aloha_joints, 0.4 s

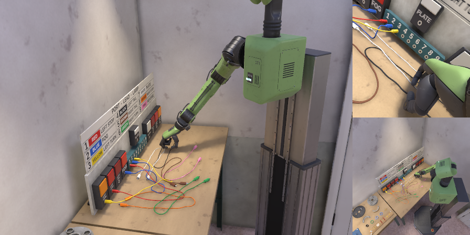R joints -41 52 81 -13 74, 238 -533 21, 3 0 -100, 87 -49 3, 7, tips 18 31 105, 18 63 107, 6 44 74, -10 40 65. Torso joints 882. Base. Camera 946 893 877, -43 -81 -39, -87 49 -4
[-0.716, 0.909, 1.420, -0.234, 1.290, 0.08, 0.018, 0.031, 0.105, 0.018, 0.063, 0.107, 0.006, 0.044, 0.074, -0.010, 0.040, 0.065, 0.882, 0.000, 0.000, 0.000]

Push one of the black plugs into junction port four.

[-0.623, 0.811, 1.363, -0.267, 1.178, 0.05, 0.018, 0.033, 0.105, 0.018, 0.059, 0.106, 0.006, 0.043, 0.073, -0.010, 0.040, 0.066, 0.882, 0.000, 0.000, 0.000]
